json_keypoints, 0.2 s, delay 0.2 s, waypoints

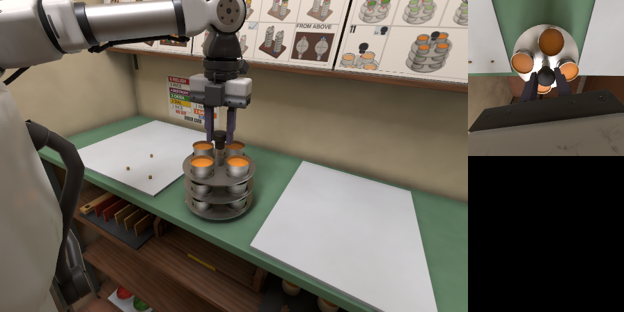R 647 114 172, 0 0 -100, 23 -97 0, 32. Camera 274 -114 364, 78 40 -48, 48 -88 5
{"arm": {"points": [647.7, 114.4, 292.5, 641.4, 139.4, 172.4, 653.5, 88.7, 172.5]}}

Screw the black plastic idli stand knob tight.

{"arm": {"points": [647.6, 114.5, 293.1, 661.1, 129.2, 173.1, 635.6, 99.5, 173.0]}}
